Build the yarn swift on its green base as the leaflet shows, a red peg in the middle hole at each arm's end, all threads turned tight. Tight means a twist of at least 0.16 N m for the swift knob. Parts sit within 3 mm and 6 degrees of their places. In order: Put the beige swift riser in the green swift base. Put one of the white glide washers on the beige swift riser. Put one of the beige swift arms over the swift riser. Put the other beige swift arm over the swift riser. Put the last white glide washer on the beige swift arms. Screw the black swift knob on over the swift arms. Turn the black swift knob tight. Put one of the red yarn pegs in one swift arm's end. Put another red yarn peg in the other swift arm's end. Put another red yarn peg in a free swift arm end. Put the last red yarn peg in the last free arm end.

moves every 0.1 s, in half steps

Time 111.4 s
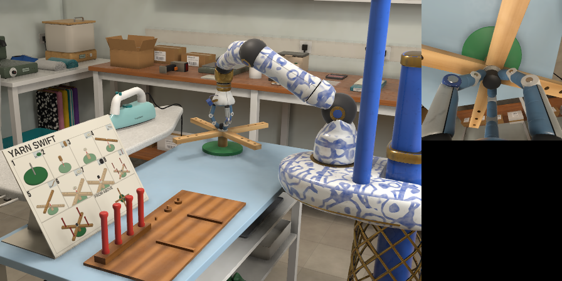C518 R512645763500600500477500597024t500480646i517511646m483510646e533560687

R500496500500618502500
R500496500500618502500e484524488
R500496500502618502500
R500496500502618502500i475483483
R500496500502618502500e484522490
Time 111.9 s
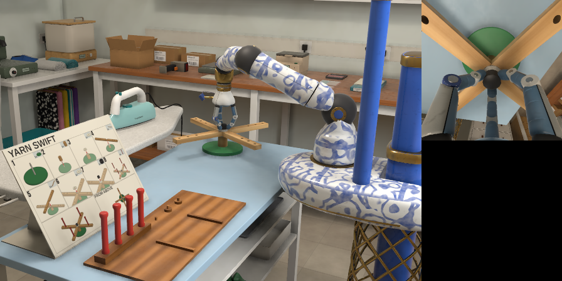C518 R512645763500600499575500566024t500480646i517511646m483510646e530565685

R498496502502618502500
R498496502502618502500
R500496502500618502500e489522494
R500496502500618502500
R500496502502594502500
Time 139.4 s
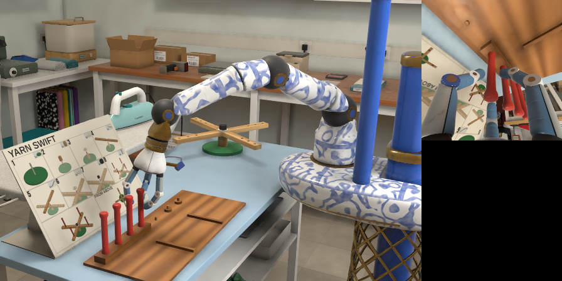C518 R450645577473595486498485401030t500479647i520512646m480512647e540563613

Rt500505500i496497500m504498500
Rt500505500i496497500m504498500
Rt500505500i496497500m504498500
Rt500505500i496498500m504498500
Rt500505500i496498500m504498500
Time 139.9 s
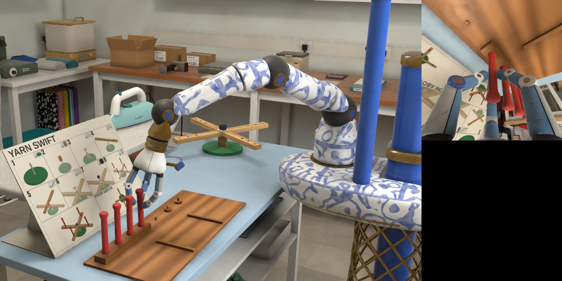C518 R450645577473595486498485401017t500486647i515509647m485508647e540563613

Rt500500499i500500499m504498500
Rt500499500i501500500m505497500
Rt500507497i492495496m508495496
Rt500514494i483490492m514492491
Rt500514493i483490490m514492490
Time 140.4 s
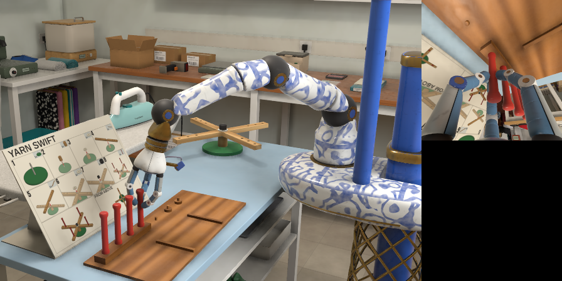C518 R450645577473595486498485401012t500488647i514508647m489506646e540563613

Ri484490491
Rt500512494
hold
Rm513493492
hold
R500492500
R500478500
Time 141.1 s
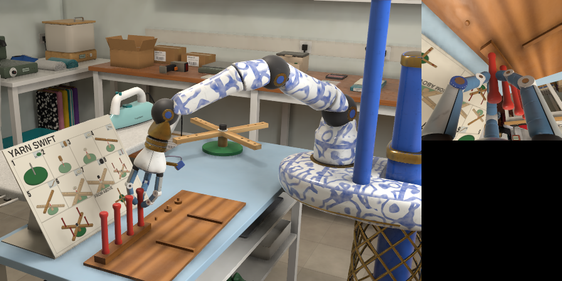C518 R450644577473595486498485401011t500488646i514509646m489506646e540563613

R500468500
R500466502
R500468502
R500468500
R500476500
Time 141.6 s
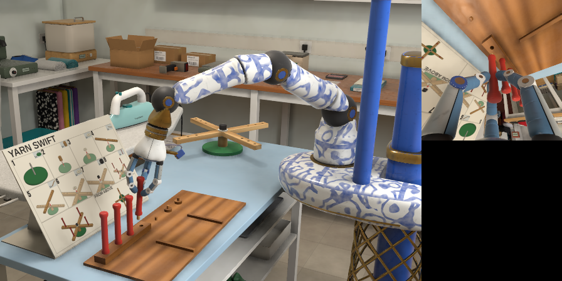C518 R450636577473595486498485401011t500488646i513509646m489506646e541560614

R500488500
Rm513494493
hold
hold
hold
Ri484489490m513494493 B500499500
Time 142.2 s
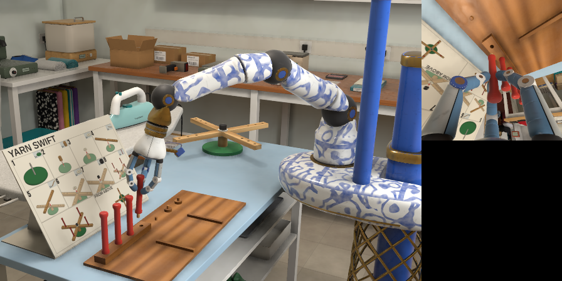C518 R450635577473595486498485401011t500488646i514509646m489506646e541559614

B500492500
B500479500
B500464500
B500453500
B501447500
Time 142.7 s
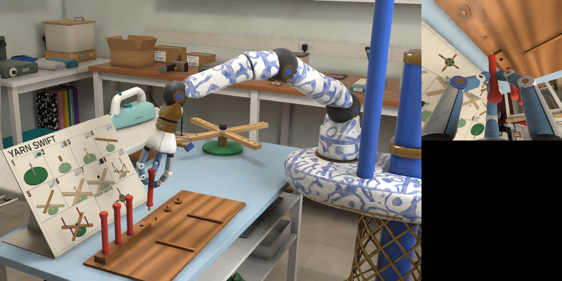C518 R457635591473595486498485401011t500488646i514509646m489506646e548560626

B501446501
B500449501
Rm512495493 B500459500
B500472500
B500487500
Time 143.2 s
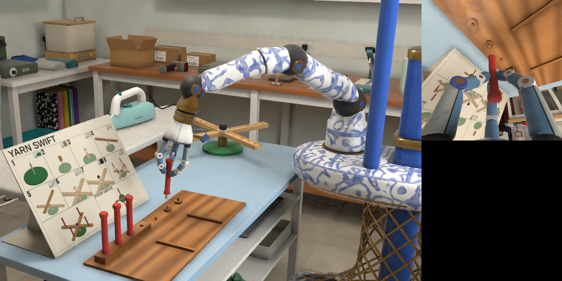C518 R467635610473595485499484401011t500489646i514509646m489506646e558559646

hold
hold
hold
hold
hold
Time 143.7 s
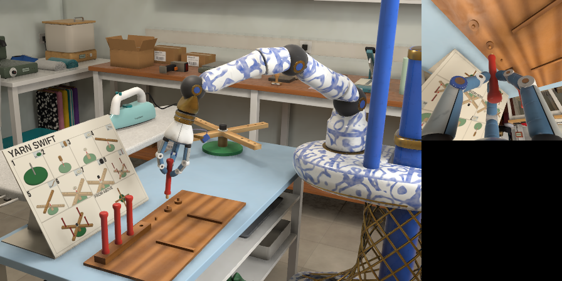C518 R467635610473595486499485401011t500489646i514509646m489507646e559559647

R502480510500504500500
R502460526500508500500
R504448554500512498500
R506450580500516498500
R510454606500520498500t500513493i482488488m513495493
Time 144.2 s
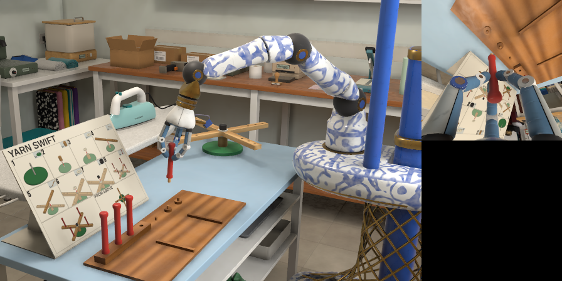C518 R468625622472595488489484402011t500489646i514509646m489507646e562551651

R513460623500522498500t500515492i480486487m515494492
R512466630502524498500t500516491i478485485m517493490
R513472634501524496500t500517490i478485484m518492489e521460541
R513474634501524496500e518466540
R513478634499524496500e515470542
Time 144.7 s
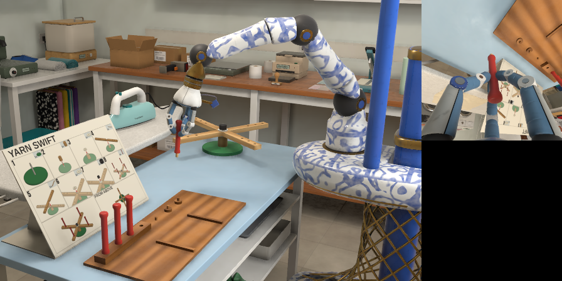C518 R472617657472596494468484406010t500489646i513509646m490507646e568538663

R513480634500524498500
R513482634502522498500
R513484632502522498500
R513486632499524496500
R513486634499524496500e496496537
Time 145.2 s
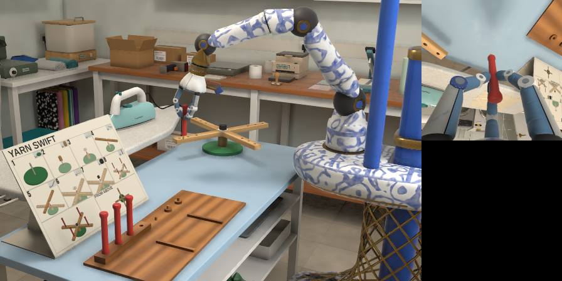C518 R476613692473596499449484415010t500489646i513509646m490507646e570533675

R513488634500522498500e491500536
R513490634500522498500
R513492634500524498500
R513494634502524498500
R513494632502522498500i477485484m517492490
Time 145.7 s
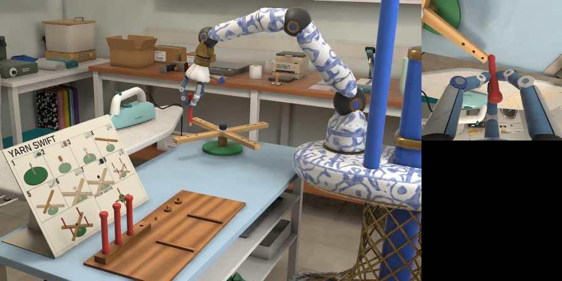C518 R480611727475597504432485428010t500489646i513509646m490507646e567534687

R513496634500522498500
R513498634500524498500e472526551
R513500634500524500500e470532553
R513502632500522500500e469536562
R513506634500522500500e471544573
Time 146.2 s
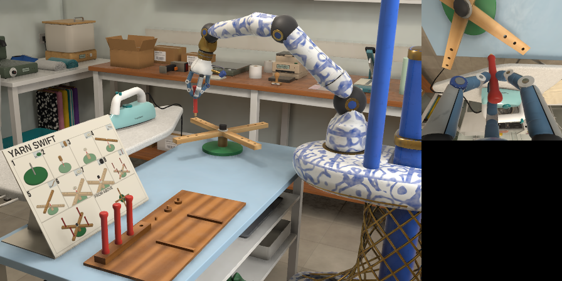C518 R484611762478597507419486443010t500489646i513509646m490507646e559541702

R513508634500524500500e474550577
R512516630500522500500
R511522624500520500500
R508530606500518500500
R507534582500516500500
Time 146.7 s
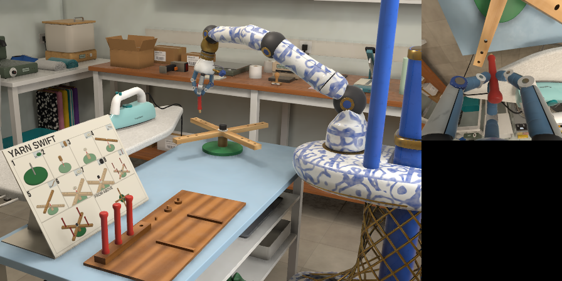C518 R488617793481598510409486460010t500489646i513509646m490507646e554558724

R504536552500512502500
R500534528500508502500
R500520510
hold
hold
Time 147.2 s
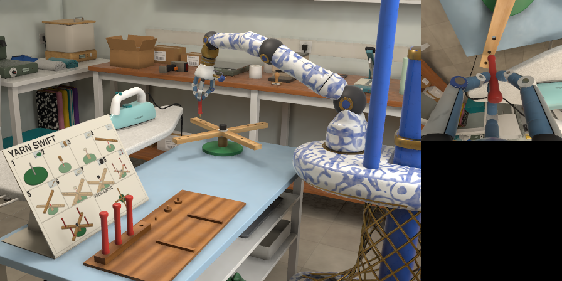C518 R488622799481598510408486464010t500489646i513509646m490507646e554564731

hold
R502504502i477485483m516492491
R505508505498500502500
R505508505
R505508505
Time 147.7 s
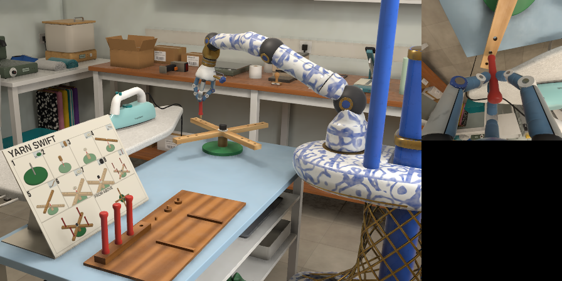C518 R489624799480597510408485464010t500489646i513509646m489507646e554564731

R502510502
R502512502
R500510500
R500510500
R500510500
